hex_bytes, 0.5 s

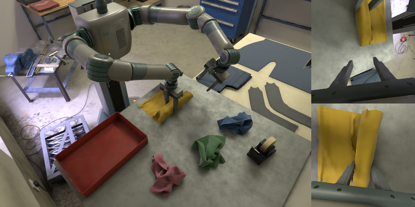R 45 864 768, 0 100 0, 69 0 -73, 52. L 240 776 860, -29 91 31, -62 -42 66, 69. Base. Camera 887, -4 73 68, 100 5 0

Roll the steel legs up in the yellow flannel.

7F880B8008087FE7FEB73800800800800800800756800800800
